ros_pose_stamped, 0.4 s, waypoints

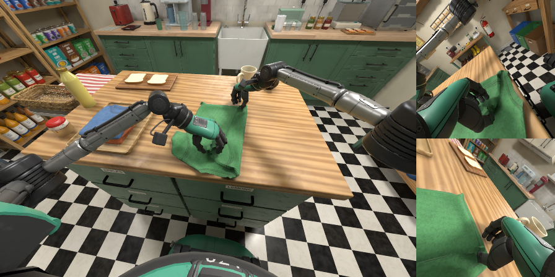R 682 -39 922, 3 4 -100, 79 61 5, 33, tips 15 23 124, 21 70 125, 4 70 125, -13 69 122, -28 71 109. L 401 51 929, 2 -13 -99, -11 99 -13, 32, tips 15 -23 124, 21 -70 125, 4 -70 125, -13 -69 122, -28 -71 109. Base. Head 9 43. Camera 129 13 1308, 64 11 -76, 15 -99 -2
right_pose: {position: {x: 0.6820, y: -0.0391, z: 0.9216}, orientation: {x: 0.439, y: 0.898, z: 0.025, w: 0.007}}
right_gripper: {position: 0.0325}
right_thumb: {thumb_x: 0.0148, thumb_y: 0.0228, thumb_z: 0.1242}
right_index: {index_x: 0.0208, index_y: 0.0704, index_z: 0.1249}
right_middle: {middle_x: 0.0042, middle_y: 0.0703, middle_z: 0.1251}
right_ring: {ring_x: -0.0126, ring_y: 0.0686, ring_z: 0.1218}
right_little: {little_x: -0.0282, little_y: 0.0710, little_z: 0.1091}
left_pose: {position: {x: 0.4006, y: 0.0508, z: 0.9292}, orientation: {x: -0.057, y: 0.996, z: -0.065, w: 0.006}}
left_gripper: {position: 0.0323}
left_thumb: {thumb_x: 0.0149, thumb_y: -0.0228, thumb_z: 0.1238}
left_index: {index_x: 0.0206, index_y: -0.0700, index_z: 0.1250}
left_middle: {middle_x: 0.0039, middle_y: -0.0701, middle_z: 0.1249}
left_ring: {ring_x: -0.0130, ring_y: -0.0694, ring_z: 0.1220}
left_little: {little_x: -0.0276, little_y: -0.0711, little_z: 0.1092}
base: {forward: 0.0000, left: 0.0000, turn_left: 0.000}
head: {pan: 0.150, tilt: 0.750}

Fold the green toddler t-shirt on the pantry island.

right_pose: {position: {x: 0.6840, y: -0.0258, z: 0.9215}, orientation: {x: 0.440, y: 0.898, z: 0.025, w: 0.007}}
right_gripper: {position: 0.0305}
right_thumb: {thumb_x: 0.0153, thumb_y: 0.0239, thumb_z: 0.1240}
right_index: {index_x: 0.0206, index_y: 0.0693, index_z: 0.1252}
right_middle: {middle_x: 0.0042, middle_y: 0.0689, middle_z: 0.1250}
right_ring: {ring_x: -0.0125, ring_y: 0.0700, ring_z: 0.1219}
right_little: {little_x: -0.0280, little_y: 0.0715, little_z: 0.1090}
left_pose: {position: {x: 0.4017, y: 0.0696, z: 0.9258}, orientation: {x: -0.056, y: 0.998, z: -0.039, w: 0.003}}
left_gripper: {position: 0.0304}
left_thumb: {thumb_x: 0.0149, thumb_y: -0.0235, thumb_z: 0.1243}
left_index: {index_x: 0.0206, index_y: -0.0690, index_z: 0.1250}
left_middle: {middle_x: 0.0036, middle_y: -0.0702, middle_z: 0.1247}
left_ring: {ring_x: -0.0129, ring_y: -0.0690, ring_z: 0.1220}
left_little: {little_x: -0.0281, little_y: -0.0714, little_z: 0.1094}
base: {forward: -0.0001, left: 0.0000, turn_left: 0.000}
